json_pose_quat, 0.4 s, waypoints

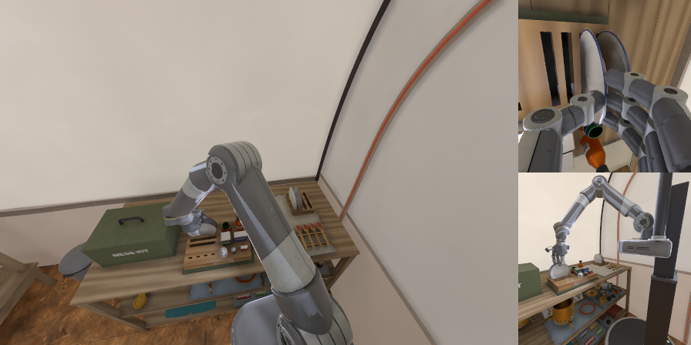R 605 298 175, 42 -9 -90, 90 -9 43, 0, tips 0 -12 175, 30 8 177, 0 11 178, -30 9 177. Base. Camera 22 134 960, 74 -21 -64, -27 -96 0
{"arm": {"position": [0.605, 0.298, 0.175], "rotation": [0.178, 0.727, 0.650, 0.130], "gripper": 0.000, "thumb": [0.000, -0.012, 0.175], "index": [0.030, 0.008, 0.177], "middle": [0.000, 0.011, 0.178], "ring": [-0.030, 0.009, 0.177]}, "base": [0.000, 0.000, 0.000]}

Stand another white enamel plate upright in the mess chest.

{"arm": {"position": [0.605, 0.298, 0.173], "rotation": [0.178, 0.727, 0.650, 0.131], "thumb": [0.000, 0.004, 0.168], "index": [0.030, 0.002, 0.175], "middle": [0.000, -0.002, 0.173], "ring": [-0.030, 0.002, 0.175]}, "base": [0.000, 0.000, 0.001]}
